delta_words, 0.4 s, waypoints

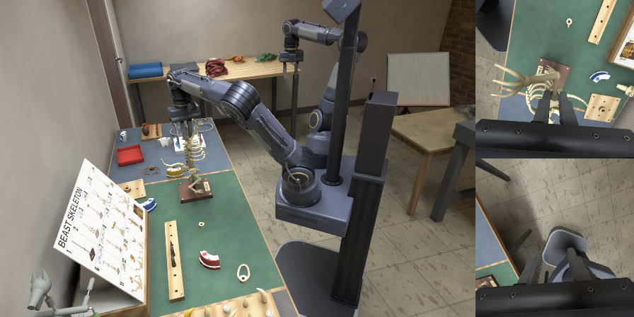R 238 455 1540, 0 100 1, 100 0 1, 40. L -219 537 1092, 0 100 0, -90 0 -44, 13. Base. Camera 849, -2 51 86, 100 5 0

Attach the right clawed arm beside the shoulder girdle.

R right 0 tipaway 0 L down 3 away 9 tipaway 0 close 13 B500500500
